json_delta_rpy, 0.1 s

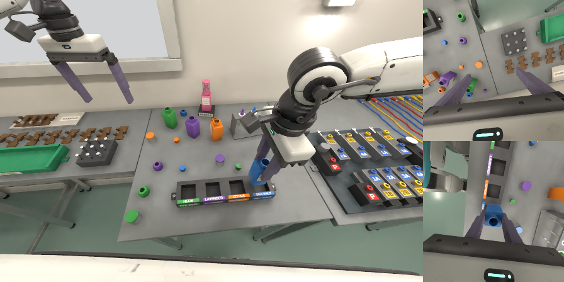R 353 -131 128, 1 1 -100, 98 18 1, 44. L 535 351 218, 0 0 -100, 0 100 0, 128. Base. Camera 147 3 485, 64 3 -77, 4 -100 0

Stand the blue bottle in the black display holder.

{"right": {"position": {"x": -2.0, "y": -3.2, "z": -0.2}, "rotation": {"roll": 0.0, "pitch": 0.0, "yaw": -0.5}, "grip": 0.29}}
